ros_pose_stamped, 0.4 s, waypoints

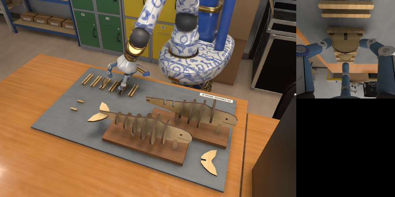R 437 -127 63, 9 -41 -91, 95 -25 20, 68, tips 0 -40 146, 33 22 148, -40 23 146. Base. Camera 1045 424 686, -62 -41 -67, -55 84 -1
pose: {position: {x: 0.4375, y: -0.1274, z: 0.0626}, orientation: {x: 0.786, y: 0.580, z: -0.088, w: 0.194}}
gripper: {position: 0.0678}
thumb: {thumb_x: 0.0000, thumb_y: -0.0403, thumb_z: 0.1458}
index: {index_x: 0.0332, index_y: 0.0215, index_z: 0.1477}
middle: {middle_x: -0.0396, middle_y: 0.0231, middle_z: 0.1464}
base: {forward: 0.0000, left: 0.0000, turn_left: 0.000}

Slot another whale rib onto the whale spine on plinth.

pose: {position: {x: 0.4558, y: -0.0533, z: 0.1390}, orientation: {x: 0.787, y: 0.576, z: -0.089, w: 0.202}}
gripper: {position: 0.0531}
thumb: {thumb_x: 0.0000, thumb_y: -0.0350, thumb_z: 0.1447}
index: {index_x: 0.0286, index_y: 0.0164, index_z: 0.1469}
middle: {middle_x: -0.0399, middle_y: 0.0234, middle_z: 0.1465}
base: {forward: 0.0000, left: -0.0001, turn_left: 0.000}
